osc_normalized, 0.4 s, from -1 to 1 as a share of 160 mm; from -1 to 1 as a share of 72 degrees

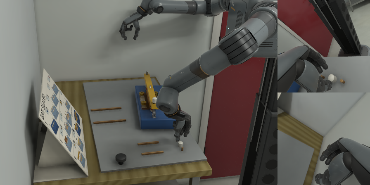R 560 -396 282, 0 0 -100, 100 0 0, 34, tips 16 22 124, 26 72 125, 6 72 125, -13 40 67. L 355 227 65, 1 0 -100, 63 78 0, 29, tips 17 -24 124, 26 -69 125, 6 -69 125, -13 -40 67. Base. Camera 591 1430 840, -4 -90 -44, -100 3 3

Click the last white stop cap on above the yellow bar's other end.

[0.001, -0.016, -0.003, 0.000, 0.000, 0.000, 0.29, 0.000, 0.000, 0.000, 0.000, 0.000, 0.000, 0.000, 0.000, 0.000, 0.000, 0.000, 0.000, -0.004, 0.002, -0.016, 0.000, 0.000, 0.000, 0.40, 0.000, 0.000, 0.000, 0.000, 0.000, 0.000, 0.000, 0.000, 0.000, 0.000, 0.000, 0.000, 0.000, 0.000, 0.000]
